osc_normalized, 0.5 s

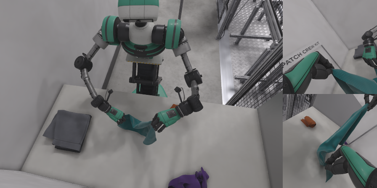R 522 -59 947, 4 12 -99, 28 95 13, 0, tips 16 37 126, 22 50 126, 6 53 127, -12 47 122, -27 49 109. L 603 174 1187, 32 -48 -82, -46 68 -57, 0, tips 15 -46 124, 22 -52 126, 4 -45 123, -13 -47 122, -28 -49 109. Base. Camera 855 220 1950, -47 -16 -87, -20 98 -8

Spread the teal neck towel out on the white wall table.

[0.014, -0.238, 0.370, 0.118, -0.044, -0.072, 1.00, 0.000, 0.000, 0.000, 0.000, 0.000, 0.000, 0.000, 0.000, 0.000, 0.000, 0.000, 0.000, 0.000, 0.000, 0.000, -0.112, 0.116, -0.035, 0.065, 0.049, -0.059, 1.00, 0.000, 0.000, 0.000, 0.000, 0.000, 0.000, 0.000, 0.000, 0.000, 0.000, 0.000, 0.000, 0.000, 0.000, 0.000, 0.000, 0.000, 0.000]
